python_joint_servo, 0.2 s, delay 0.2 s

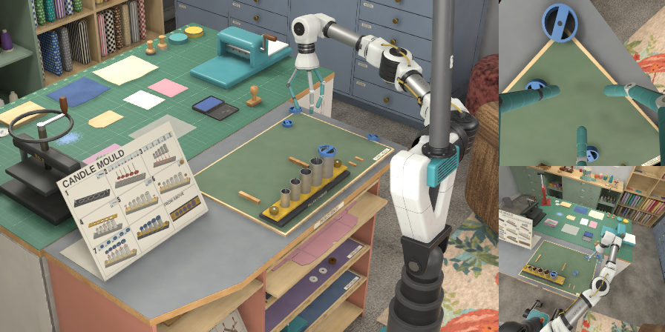R joints 104 36 -93 33 -82 106 -19, 686 -352 935, -19 11 -98, -94 -31 15, 69, tips 0 -41 199, 35 21 199, -35 20 199. Torso joints 257. Base. Camera -706 1631 2275, 54 -64 -55, -76 -65 1
arm.servo_j([1.808, 0.627, -1.625, 0.579, -1.423, 1.851, -0.331])
arm.gripper.move(0.069)
arm.move_thumb(0.000, -0.041, 0.199)
arm.move_index(0.035, 0.021, 0.199)
arm.move_middle(-0.035, 0.020, 0.199)
torso.move(0.257)
base.move(0.000, 0.000, 0.000)

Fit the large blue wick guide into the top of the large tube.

arm.servo_j([1.810, 0.633, -1.624, 0.591, -1.422, 1.853, -0.324])
arm.gripper.move(0.070)
arm.move_index(0.036, 0.021, 0.199)
arm.move_middle(-0.035, 0.021, 0.199)
base.move(0.078, -0.041, 0.000)
